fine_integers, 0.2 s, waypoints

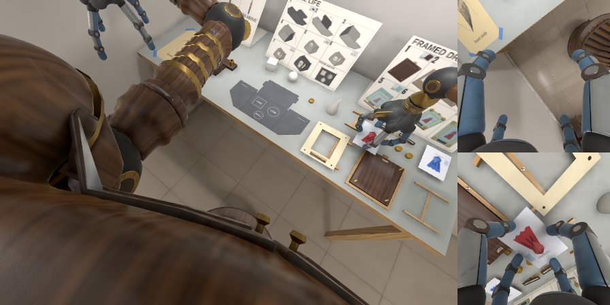R 711 -319 62, 1 0 -100, 98 -21 1, 110, tips 0 -63 178, 49 0 179, 0 67 179, -48 0 179. L 501 639 317, 0 0 -100, 0 -100 0, 195, tips 0 110 179, 110 0 179, 0 -110 179, -110 0 179. Base. Camera 92 28 726, 38 20 -90, 45 -89 0
71117,-31918,6175,24354,19703,147,10990,0,-6282,17819,4892,-44,17878,18,6668,17879,-4842,-25,17865,50070,63948,31724,31401,-6,-33,19540,0,10971,17885,10969,2,17886,-4,-10982,17879,-10981,-1,17880,0,0,0

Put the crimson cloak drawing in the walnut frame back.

66174,-34470,6087,24433,19758,29,9529,0,-5385,17633,3102,46,17331,4,4973,17643,-3071,49,17317,50091,63933,31744,31409,-9,-17,19540,0,10971,17885,10970,2,17886,-4,-10983,17879,-10981,-1,17880,-8,26,4
